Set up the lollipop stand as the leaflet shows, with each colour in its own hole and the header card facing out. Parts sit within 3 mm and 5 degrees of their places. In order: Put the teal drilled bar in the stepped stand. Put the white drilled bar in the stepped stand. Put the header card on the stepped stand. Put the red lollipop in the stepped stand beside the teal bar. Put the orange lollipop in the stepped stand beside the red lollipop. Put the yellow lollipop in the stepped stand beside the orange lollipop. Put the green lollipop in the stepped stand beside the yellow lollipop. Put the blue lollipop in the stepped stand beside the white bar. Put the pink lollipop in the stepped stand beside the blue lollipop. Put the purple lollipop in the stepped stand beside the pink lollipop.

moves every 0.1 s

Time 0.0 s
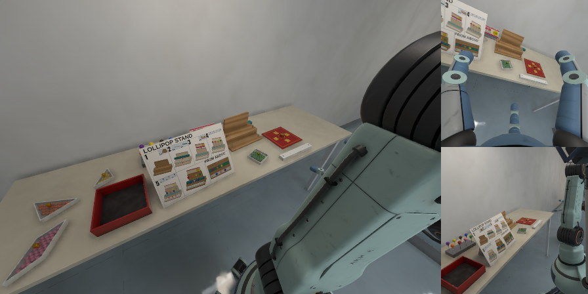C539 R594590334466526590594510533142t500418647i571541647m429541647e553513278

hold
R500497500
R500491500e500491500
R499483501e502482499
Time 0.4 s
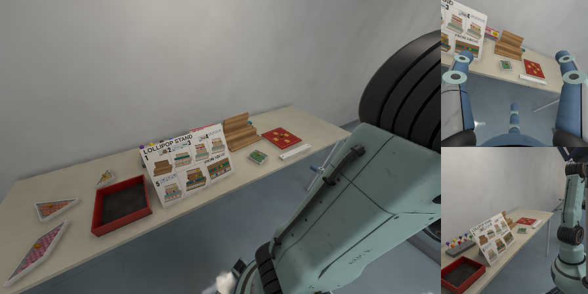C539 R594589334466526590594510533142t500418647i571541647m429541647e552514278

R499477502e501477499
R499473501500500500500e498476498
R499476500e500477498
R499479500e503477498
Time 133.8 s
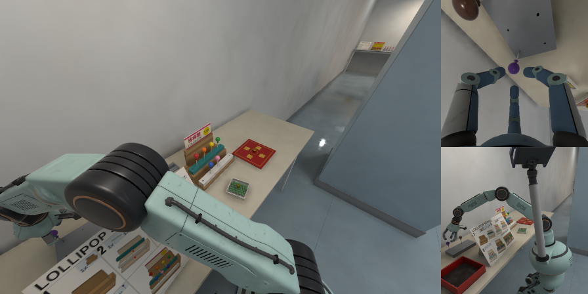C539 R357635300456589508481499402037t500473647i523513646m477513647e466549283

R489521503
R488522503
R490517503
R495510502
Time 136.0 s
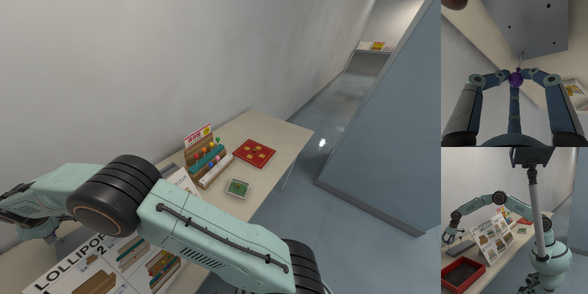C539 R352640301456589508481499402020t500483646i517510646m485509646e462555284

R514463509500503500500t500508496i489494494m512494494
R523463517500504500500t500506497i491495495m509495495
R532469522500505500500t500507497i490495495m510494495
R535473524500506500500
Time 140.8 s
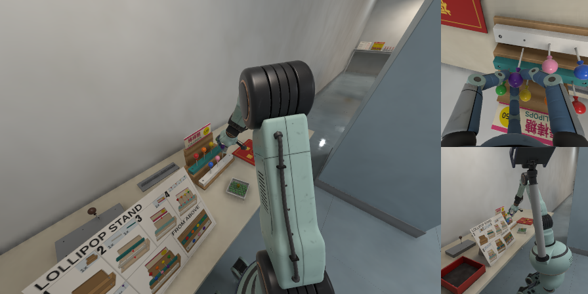C539 R505632409475588541412496453021t500483646i517510646m484509647e524526313

R502505499
R502505499
R502505499
R502505499499500501500
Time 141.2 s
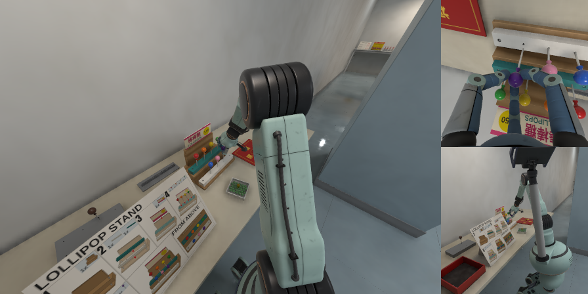C539 R506634408475588540412496453021t500483646i517510646m484509647e524526313

R502505499
R502505500
R501504500
R500503500
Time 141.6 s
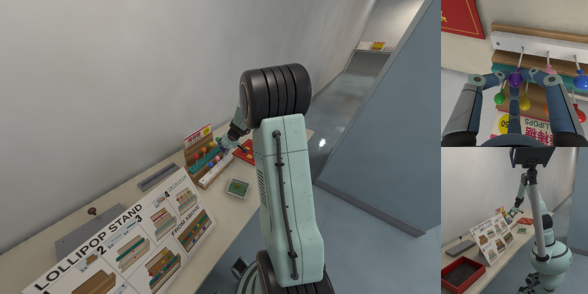C539 R506636408474588540412495453021t500483646i517510646m484509647e524527315

R500504500
R500505500
R500505500
R500505500
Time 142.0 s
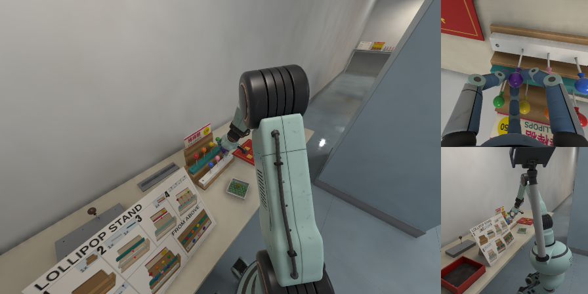C539 R506638408474588540412495453021t500483646i517510646m484509647e524528316

R501505500500500499500
R501505501
R501505501499500499500
R500504501
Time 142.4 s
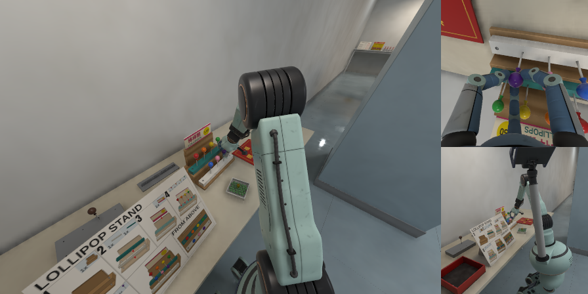C539 R507640408475588539412496453021t500483646i517510646m484509647e524529317

R500503500
hold
hold
hold
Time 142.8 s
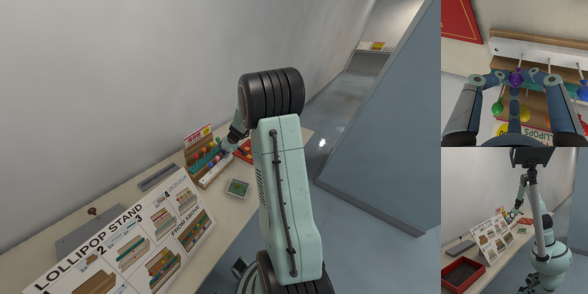C539 R507641408475589539412496453021t500483646i517510646m484509647e524529318

R500501501i490496496m511496495
hold
R500501500
Rt500507497i489494495m513495494
Rt500508496i488493494m514494493
Rt500509496i487493493m516494492
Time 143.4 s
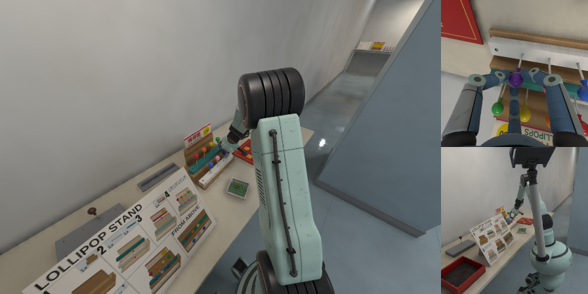C539 R507641408475589539412496453020t500483646i517510646m484509646e524529318

Rt500507497i490494495m512495494
Rt500502500i496498499m504498499
Rt500499500i501501500m499500500
Rt500497500i503502500m497502500
Rt500495500i505503500m496503500
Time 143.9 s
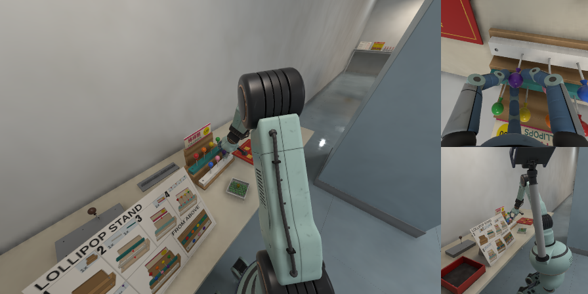C539 R507641408475589539412496453024t500481646i518511646m482510647e524529318

Rt500482500i515508500m485509499
Rt500477500i519510501m481511500
Ri514507501
Rt500492500i507504500m492505500
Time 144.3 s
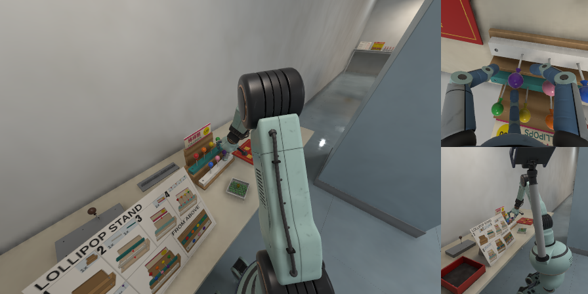C539 R507641408475589539412496453064t500459646i535520647m466520647e524529318

hold
R501498499
R503488495
R505475491
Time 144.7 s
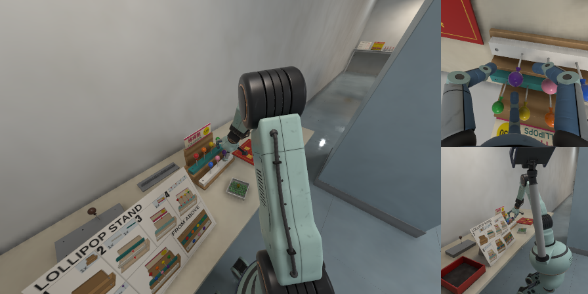C539 R507639407475589539412496453070t500457647i537522646m463521647e524528316

R504462491
R501452495
R497449501
R494449505
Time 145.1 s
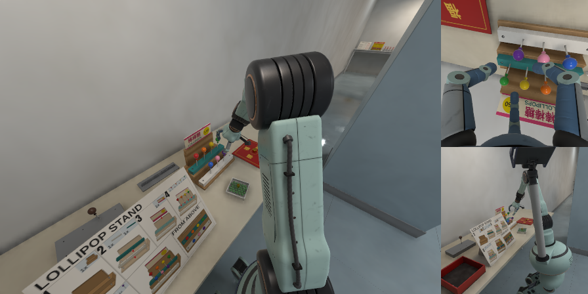C539 R508619405475589539412496453070t500457647i537522646m463522647e525521305

R493451507
R493453507
R495462505
R496470504
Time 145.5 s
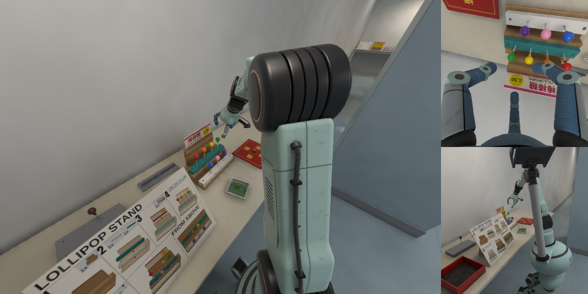C539 R505601408476589539412496453070t500457647i537522646m463522647e525519300

R498484502
hold
hold
hold
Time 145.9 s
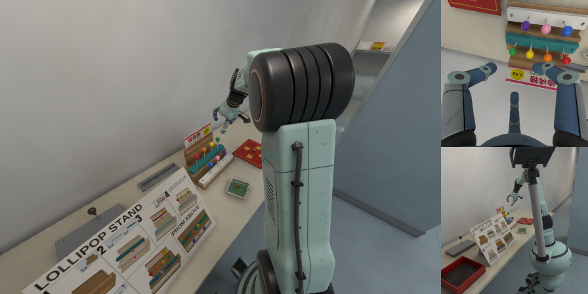C539 R505595408475589539412496453070t500457647i537522646m463522647e526519299

R497510504501501499500t500512500i490494500m510494500
R493520509501502497500
R490530513501503495500t500512500i490494500m511494500
R490535515502504495500t500505500i496497500m505497500
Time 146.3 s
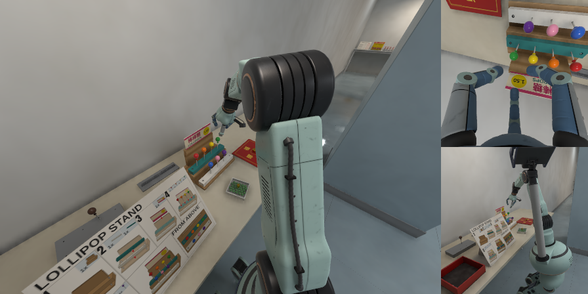C539 R502606413482589541410501456045t500470647i527516646m473516647e524521304

R490536515502504495500t500504500i496498500m505497500
R491533514502504496500t500502499m502499499
R494527512t500506498i493496498m507496498
R497520508t500502499i498499499m502499499
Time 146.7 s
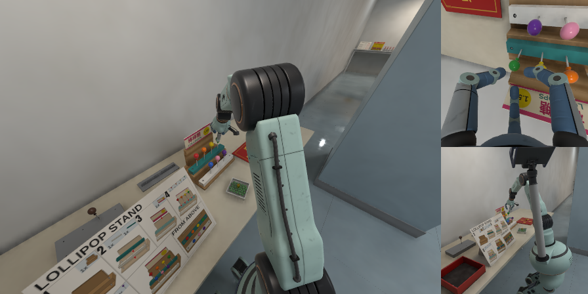C539 R499619418487589543408506460034t500475645i522513646m478512646e521526312

R499510504500500499500t500505499i494497498m506496498
Rt500498501i501501501m498501501
hold
R500500500
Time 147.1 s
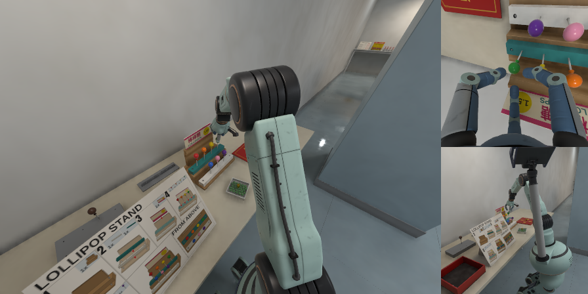C539 R498620419488589543408507460035t500474646i522513646m478513646e520528314

R500502501
R499511506
R498520510
R497522511
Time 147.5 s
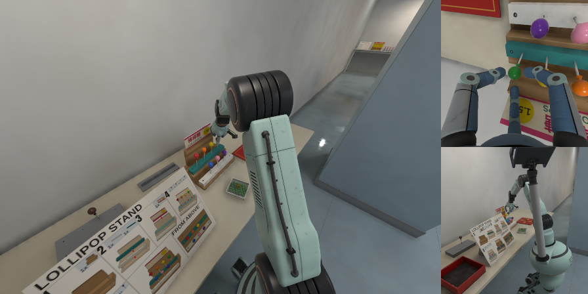C539 R498626422488590543408507460036t500474646i522513646m477513646e519530318

R498517509
R499510504
R500503501
hold
hold
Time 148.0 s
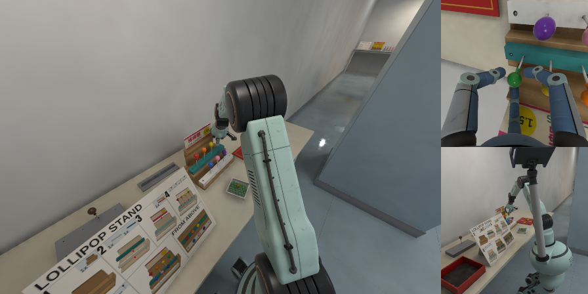C539 R497630424488590543408507460036t500474646i522513646m477513646e519533321

Rt500504500i497498500m504498500
hold
Rt500504500i496497500m504498500
Rt500504500i496498500m504498500
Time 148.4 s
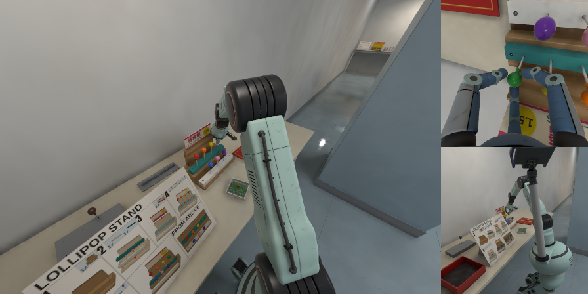C539 R497630424488589543408507460029t500478646i519511646m481511646e519533321

Rt500504500i496498500m504498500
Rt500504500i496498500m504498500
Rt500499500i499499500m499500500
Rt500503498i496497497m505497497
Rt500508497i491494495m511494495
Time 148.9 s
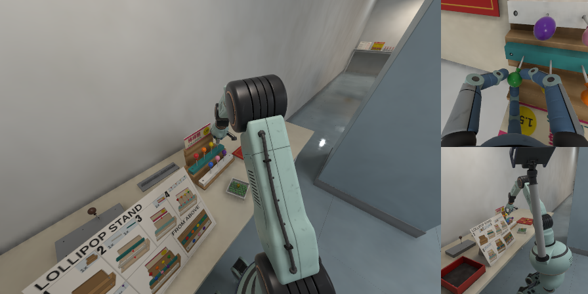C539 R497630424488589543408507460023t500480646i516510646m483510647e519533321

Rt500508497i491495496m510494495
R500499500m509495496
R500498500
R500493500
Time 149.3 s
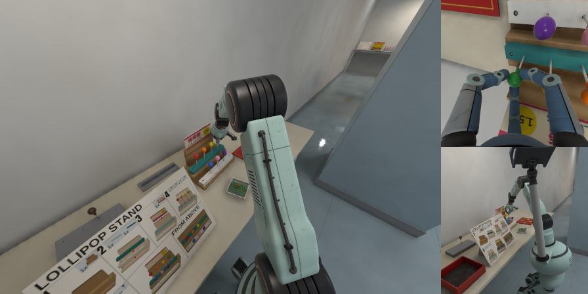C539 R497630424488589543408507460021t500481646i516509646m484510646e519533321

R500487500
R499484500
R497486499501500501500
R497490499
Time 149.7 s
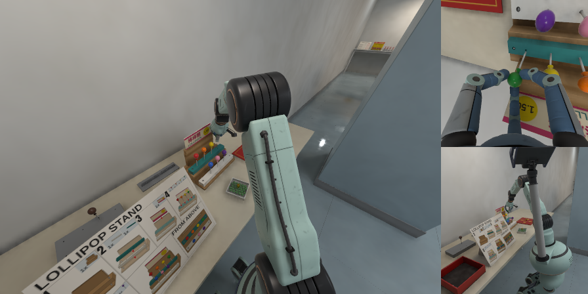C539 R497624424488589544408507460021t500481646i516509646m484510646e519531319

hold
hold
hold
R500501500500500499500
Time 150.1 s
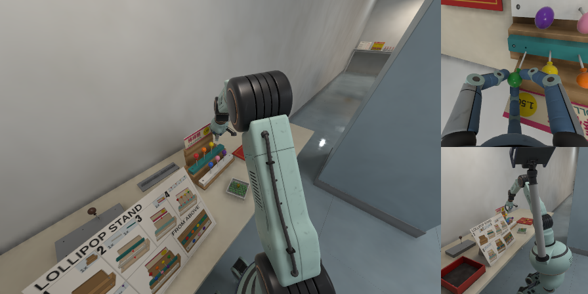C539 R496622423487589544408507460021t500481646i516509646m484510646e519530318

R500504500500500497500
R500506500501500497500
R500505501501500497500
R500504500
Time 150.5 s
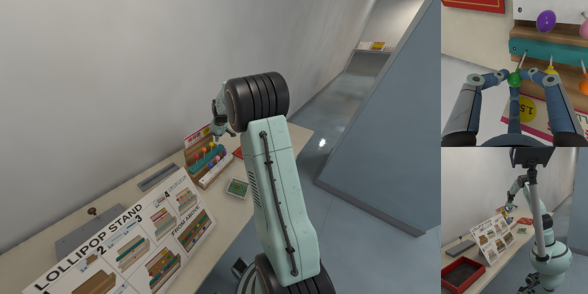C539 R497624424491589545409511460021t500481646i516509646m484510646e518531319

R499504500
R500504500
R500504500
R500505500
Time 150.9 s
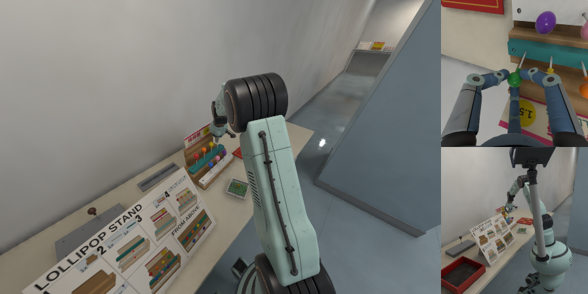C539 R497626424492589545409511460021t500481646i516509646m484510646e518532319

R500505500
R500505500
R501505501499500499500i491496496m508494496
R501505501
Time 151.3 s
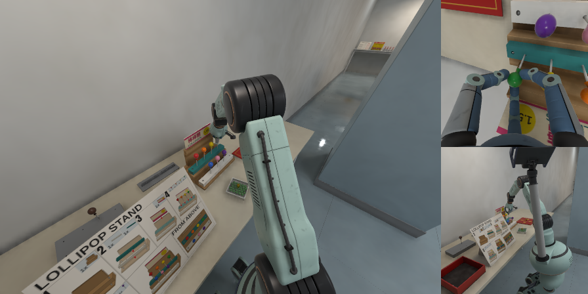C539 R497629424492589544409512460021t500481646i516509646m484509646e518533320

R501505501
R500504501
R500503501
hold
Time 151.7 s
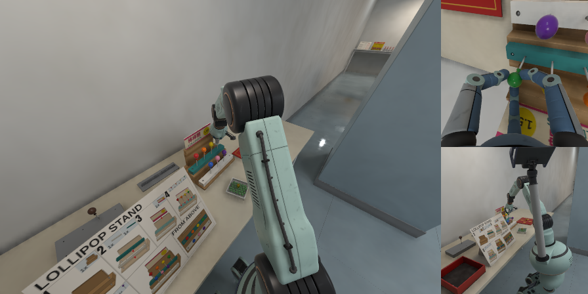C539 R497630424492589544409512460021t500481646i515509646m483509646e517533321

hold
R501501499
hold
hold
Rt500509496i490495495m511494495
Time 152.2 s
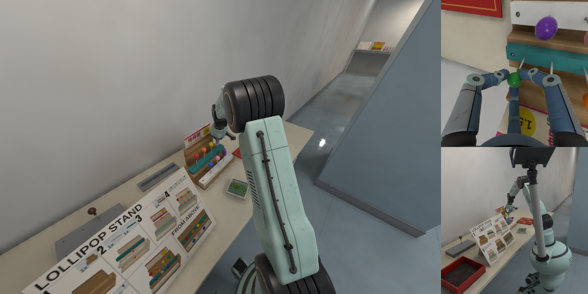C539 R497630424492589544409512460021t500481646i515509646m483509646e517533321

Ri489494494m513494494
Rt500510495i489493494
Rt500508497i491495496m510495496
Rt500502499i497498499m503498499
Rt500499500i501501500m499500500
Rt500497500i503502500m497501500
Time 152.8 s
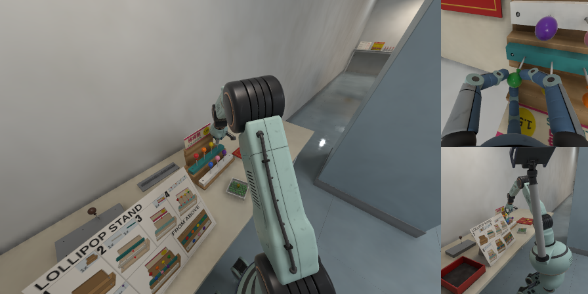C539 R497630424492589544409512460024t500480646i516510646m482509646e517533321

Rt500495500i505503500m496503500
Rt500494500i506503500m495504500
Rm497503500
R500499500
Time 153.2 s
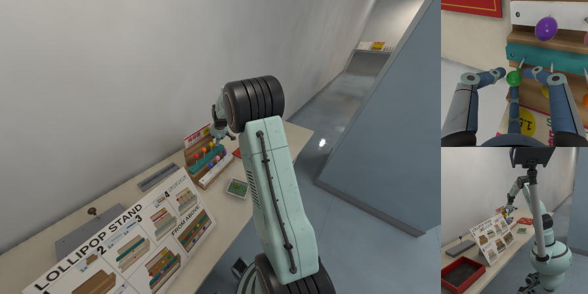C539 R497630424492590544409512460035t500474646i521513646m477513646e517533321

R501498499i502500501
R501490495
R500481489
R497474479499499500500
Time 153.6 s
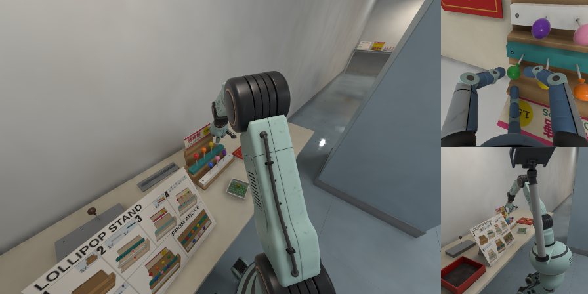C539 R497625420492589544409512460037t500474646i523513647m477513646e518531318

R492472471498497501500
R487478468498495502500
R485489469498495503500
R488503482498496502500
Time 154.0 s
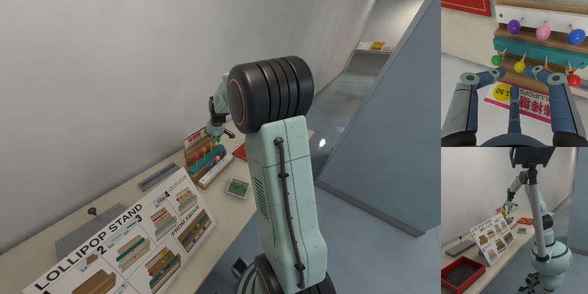C539 R492617408487590542411508455037t500474646i523513647m477513646e519523306

R491512496
R496510502
hold
hold
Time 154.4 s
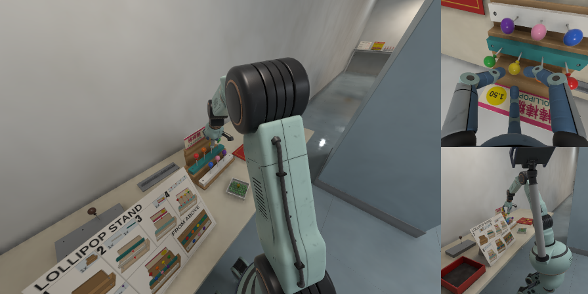C539 R490620407486590540412507453037t500474646i523513647m477513646e518524307

R500500500
R499502501
R498511506500500501500
R497519510
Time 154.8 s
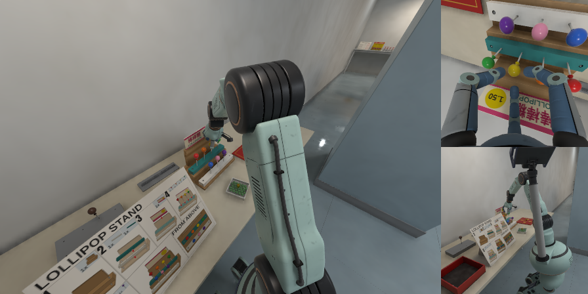C539 R490624409485590540412507453037t500474646i523513647m477513646e518525309

R497521510
R497517508
R498509504
R499502501501500501500
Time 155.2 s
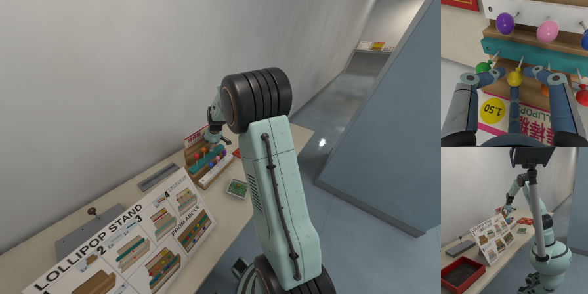C539 R488630412485590540412506453037t500474646i523513647m477513646e517528314

hold
hold
Rt500504500i495498500m504498500
hold
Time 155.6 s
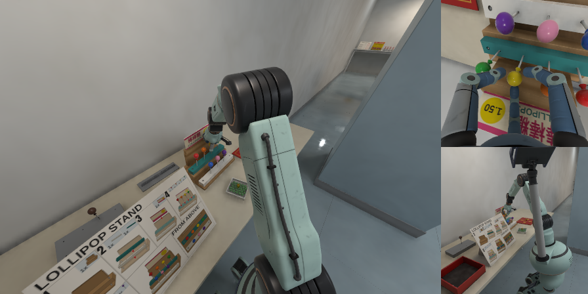C539 R488630412485590541412506453033t500476646i521512647m479512647e517528314

Rt500504500i495497500m504498500
Rt500504501i495497500m504498500
Rt500504501i495497500m504498500
Rt500505500i495497500m504498500
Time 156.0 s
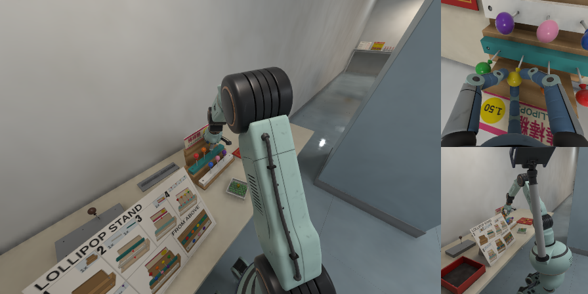C539 R488630412485590541412506453023t500480647i516509647m483510647e517528314

Rt500502499i498499499m501499499
Rt500505497i493496496m507496497
Rt500509496i488493493m512493494
Rt500511495i486491492m514492493
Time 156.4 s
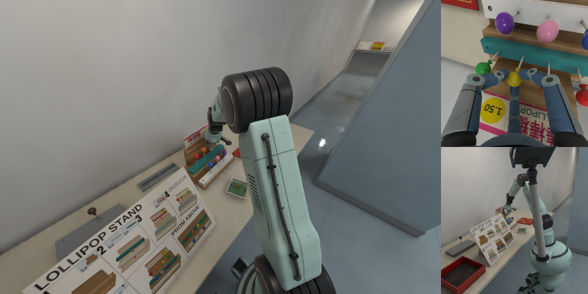C539 R488630412485590541412506453021t500481646i515509647m484509646e517528314

hold
R500499500
R500496500
R500490500
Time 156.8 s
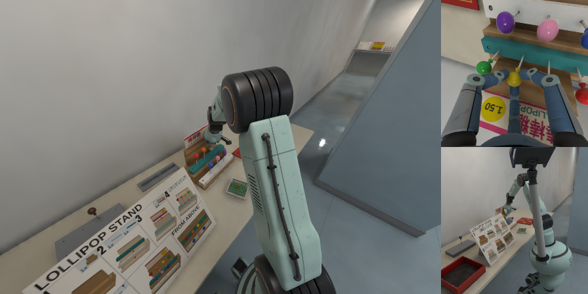C539 R488628411485590541412506453021t500481646i515509647m484509646e517528313

R500485500
R498485500
R497487500
R498493500
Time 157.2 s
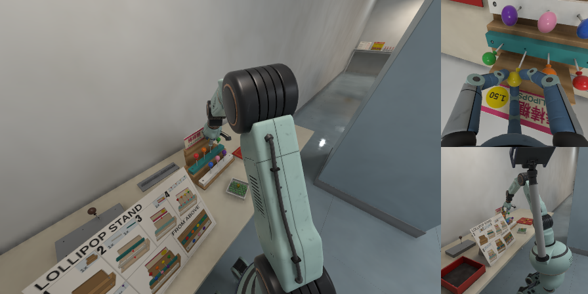C539 R488622412485590541412506453020t500481646i515509646m484509646e517526311

R499498500
hold
hold
R500501500500500499500
R500503500501500498500
